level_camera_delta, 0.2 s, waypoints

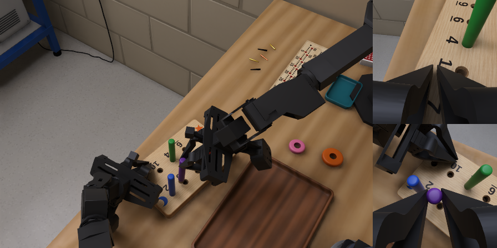R -7 658 384, -57 82 5, 8 0 100, 13. L -94 742 421, 35 64 68, 87 5 -50, 4. Camera 771, -1 81 59, 100 1 0

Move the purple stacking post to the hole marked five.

R501500503501485498490 L500500500500500500501
